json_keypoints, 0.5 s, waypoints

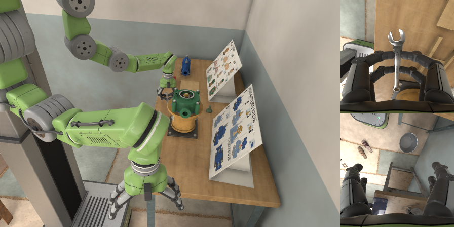R 445 -359 308, 0 -1 -100, 96 28 0, 126, tips 18 -82 142, 18 82 142, -18 82 142, -18 -82 142. L 405 478 49, 0 0 -100, 97 23 0, 9, tips 19 13 129, 18 -12 131, -18 -12 131, -18 12 130. Base. Camera 511 -654 836, -6 78 -62, 99 11 5
{"right": {"points": [445.4, -358.1, 427.5, 375.1, -379.5, 307.8, 515.5, -339.2, 307.2], "thumb": [18.5, -82.2, 142.0], "index": [18.4, 82.0, 141.8], "middle": [-18.4, 82.3, 142.2], "ring": [-18.4, -82.2, 142.0]}, "left": {"points": [404.8, 478.9, 169.0, 419.1, 481.7, 49.0, 390.7, 475.1, 49.0], "thumb": [19.4, 13.0, 129.5], "index": [18.4, -12.1, 130.5], "middle": [-18.4, -11.7, 130.6], "ring": [-18.4, 12.1, 130.3]}, "base": [0.0, 0.0, 0.000]}

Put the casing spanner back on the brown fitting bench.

{"right": {"points": [445.2, -358.4, 427.4, 374.8, -378.9, 307.5, 515.8, -340.6, 307.3], "thumb": [18.5, -82.7, 141.5], "index": [18.4, 81.7, 141.8], "middle": [-18.4, 82.2, 142.2], "ring": [-18.4, -82.1, 142.2]}, "left": {"points": [396.7, 484.2, 130.1, 407.2, 484.8, 10.1, 387.3, 484.4, 10.0], "thumb": [19.1, -1.0, 121.5], "index": [17.4, 13.6, 106.7], "middle": [-19.4, 11.2, 117.0], "ring": [-18.9, -13.9, 107.4]}, "base": [0.0, -0.5, 0.000]}
